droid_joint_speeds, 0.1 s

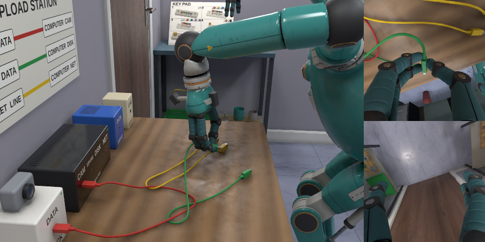R joints 155 83 -105 82 -64 103 119, 527 -341 299, 0 0 -100, 0 100 0, 126, tips 0 -75 146, 12 74 147, -12 74 147. L joints 102 124 -87 105 112 -85 80, 327 537 86, -19 -9 -98, -19 -97 12, 2, tips 0 10 145, 12 -10 146, -12 -9 147. Torso joints 346. Base. Camera 73 1307 474, 36 -85 -38, -92 -39 1

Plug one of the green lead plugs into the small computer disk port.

[0.00, 0.00, 0.00, 0.00, 0.00, 0.00, 0.00, 0.00, 0.000, 0.000, 0.000, 0.000, 0.000, 0.000, 0.000, 0.000, 0.000, -0.03, -0.40, 0.09, -0.55, 0.10, -0.46, -1.67, 1.00, 0.000, 0.000, 0.000, 0.000, 0.000, 0.000, 0.000, 0.000, 0.000, 0.000, 0.000, 0.000, 0.00]
